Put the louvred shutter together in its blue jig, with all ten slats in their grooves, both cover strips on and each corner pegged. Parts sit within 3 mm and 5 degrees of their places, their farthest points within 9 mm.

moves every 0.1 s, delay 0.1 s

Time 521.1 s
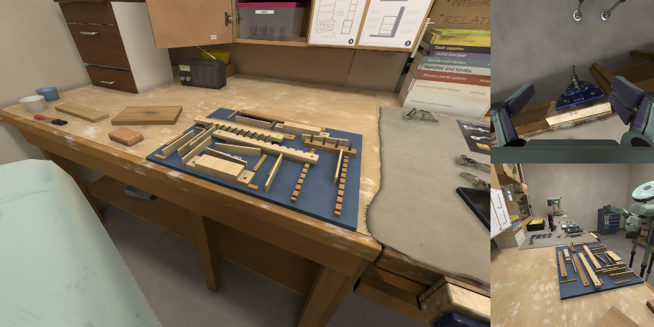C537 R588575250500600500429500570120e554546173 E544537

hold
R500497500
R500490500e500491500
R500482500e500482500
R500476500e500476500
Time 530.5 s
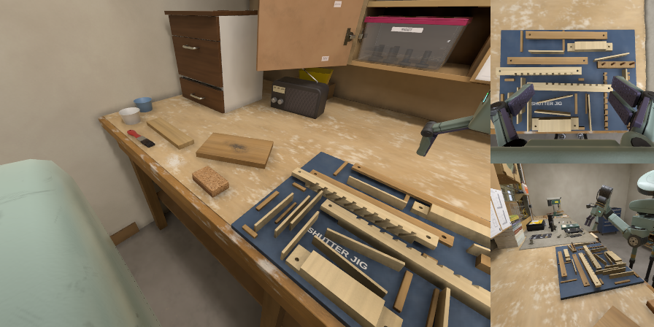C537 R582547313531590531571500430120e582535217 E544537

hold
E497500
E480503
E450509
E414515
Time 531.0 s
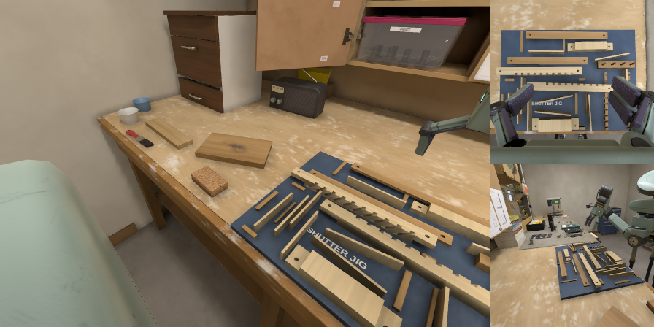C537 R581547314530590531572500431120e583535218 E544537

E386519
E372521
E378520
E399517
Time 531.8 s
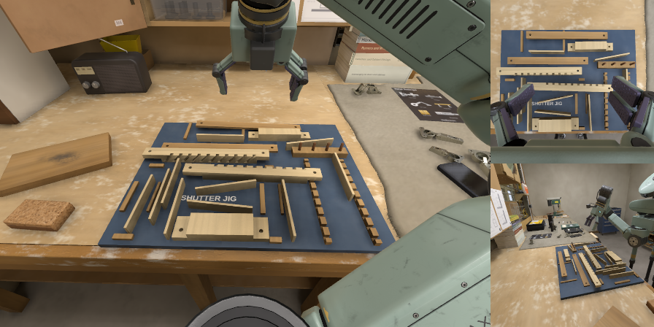C545 R502544350501590544600500498120e569532280 E501544

hold
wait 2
R494504498499500500460
R487509495497500500460
R475517490495500500460
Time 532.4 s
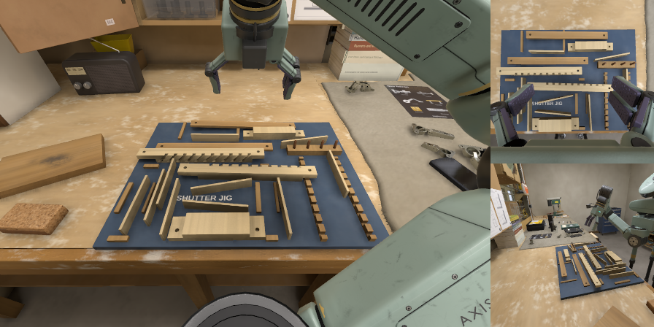C545 R500545349500590543600500499119e568532282 E500544

R466524486493500500460
R460527485492500500460e484500528
R457529484492500500460e480500532
R457529484492500500460e479505536
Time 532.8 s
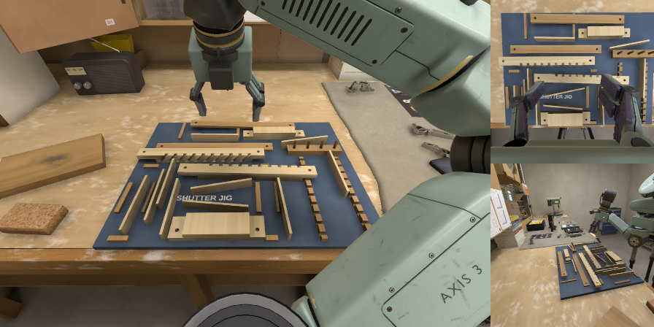C545 R487554344501594535600500499088e563531289 E500544

R458528483492500501460e476507537
R457529483491500501460e474507536
R458529484491500501460e471511538
R458528484491500500462e469511536
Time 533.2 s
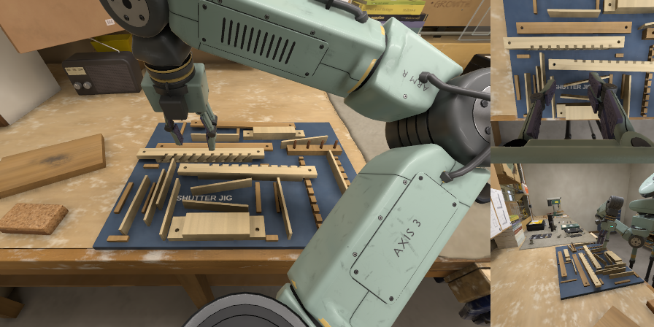C545 R469566338501597524600500499052e553533304 E500544

R458528484492500500500e468505529
R458528484492500501500e466511530
R458528483492500501500e464519533
R459528484492500501500
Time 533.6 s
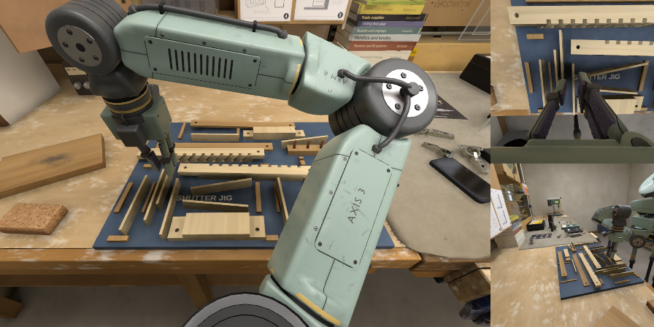C545 R452577331501599512600499499016e539536318 E500544

R462526486492501501500
R471519489494501501500
R481513493496500501500
R491506496
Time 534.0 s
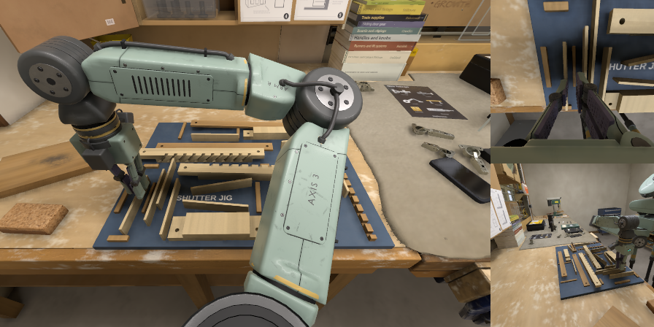C545 R437588325501600501600499498014e525542327 E500544

hold
R500500500500500500500
hold
Re501496498
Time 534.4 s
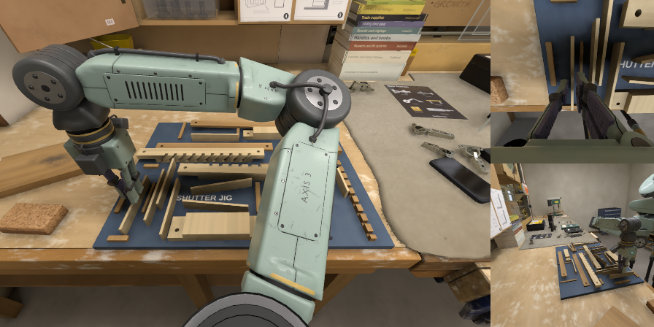C545 R434589324500600500600500498014e523543329 E500544

R500505500
R501511500
R500515500
R500513501
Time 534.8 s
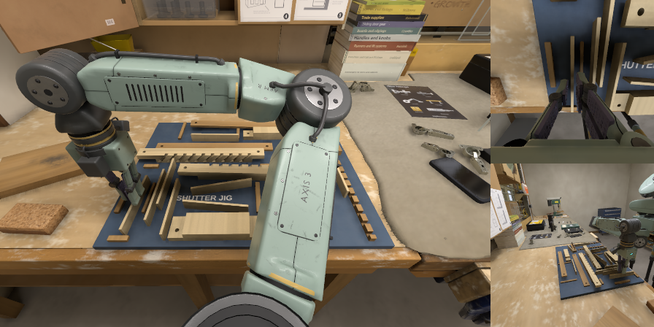C545 R434592324500600500600500498014e524543329 E500544

R500508500
hold
hold
R500500500500500500486
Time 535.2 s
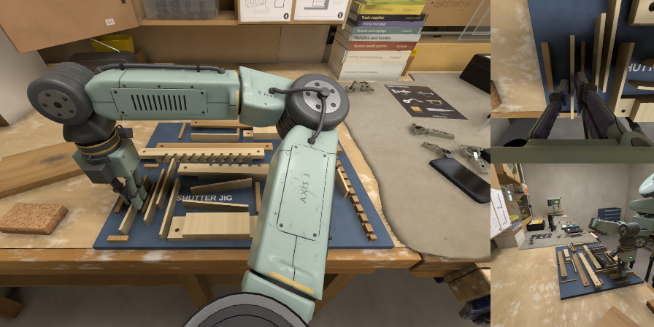C545 R434595324500600500600500498014e524545329 E500544

hold
hold
hold
hold
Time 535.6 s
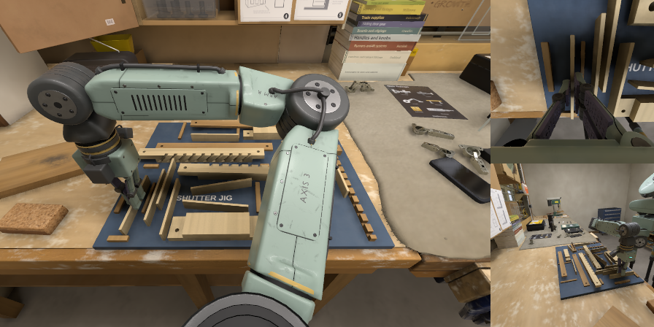C545 R434595324500600500600500498006e524545329 E500544

hold
hold
hold
R500492501
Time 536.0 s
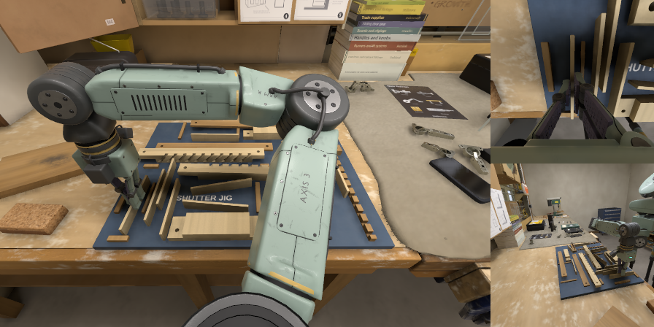C545 R434595324500600500600500498005e524545329 E500544

R500483503
R498473512e496488496
R496468524e493487496
R494473539e489493500
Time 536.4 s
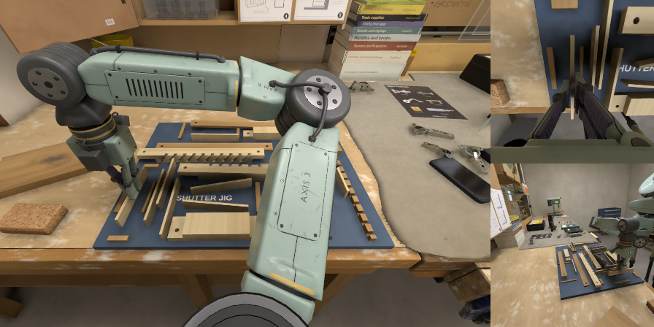C545 R434587328500600500600500498005e523543329 E500544

R494485547e487501504
R493494553501499500500e486504506
R492499554501499500500e483506507
R492501554e479507508
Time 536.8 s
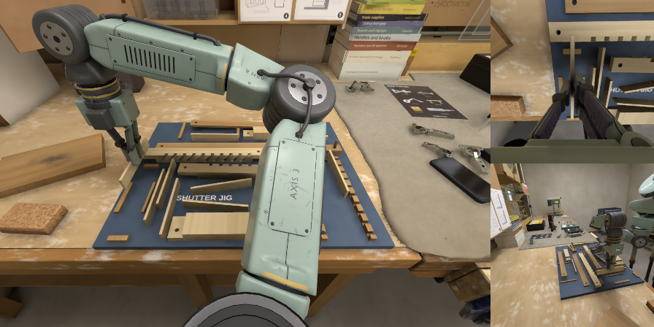C545 R431581347500600499600500499005e518542330 E500544

R493502554e477506507
R493501554e475505506
R493501554e471506506
R492503555501499500500e467507505
